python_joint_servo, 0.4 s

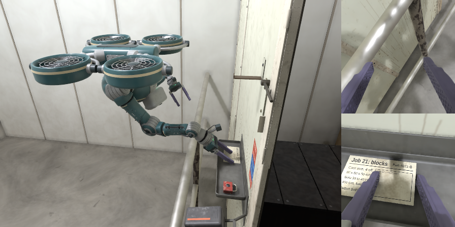R joints 29 -9 19 80 5 -60 157, 542 -202 17, 76 10 -64, 8 -99 -7, 59. L joints -20 17 57 118 73 -100 98, 238 341 30, 57 -40 -72, -75 -61 -25, 80. Torso joints 688. Camera 471 -1150 734, -19 86 -46, 98 20 -3
right.servo_j([0.502, -0.161, 0.325, 1.401, 0.083, -1.041, 2.745])
right.gripper.move(0.059)
left.servo_j([-0.345, 0.303, 0.991, 2.054, 1.268, -1.745, 1.719])
left.gripper.move(0.080)
torso.move(0.688)

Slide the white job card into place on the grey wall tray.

right.servo_j([0.532, -0.140, 0.342, 1.464, 0.097, -1.140, 2.741])
left.servo_j([-0.346, 0.304, 0.992, 2.054, 1.269, -1.746, 1.719])
